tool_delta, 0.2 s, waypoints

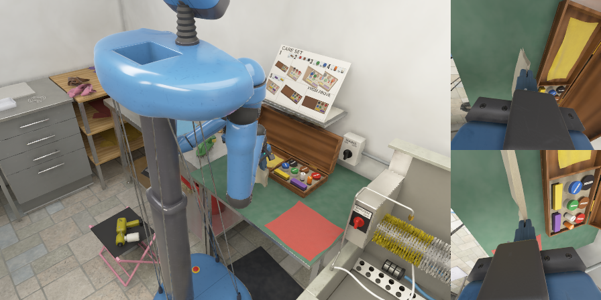R 181 934 1252, 20 97 17, 73 -26 64, 2. L 49 935 1401, 20 97 17, 72 -26 64, 2. Base. Camera 1949, 0 56 83, 100 0 0

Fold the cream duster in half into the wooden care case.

R528509499504501500498 L528510498505501500498 B500500500
